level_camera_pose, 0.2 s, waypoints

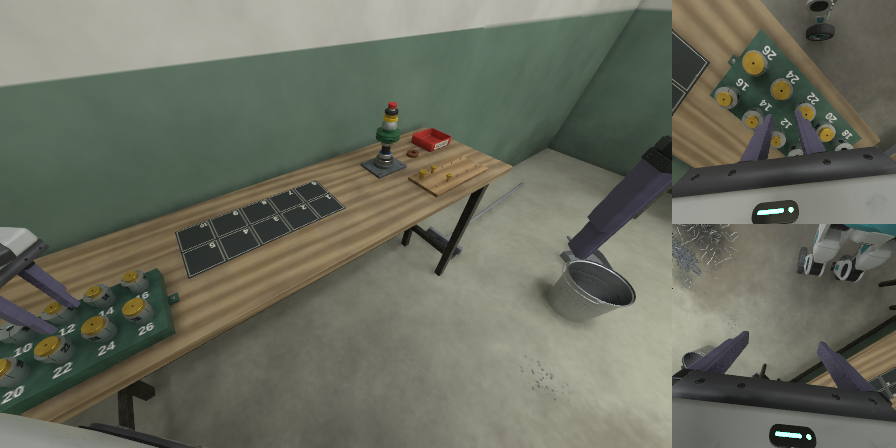R 361 224 180, 0 100 0, -98 0 21, 128. L -515 441 213, -1 100 -1, -5 -1 -100, 40. Base. Camera 549, 0 70 72, 100 0 0
R590556295500600500402500521128 L371610303499600499495499400040 B500500500

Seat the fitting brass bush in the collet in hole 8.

L379610313499600499495499400040
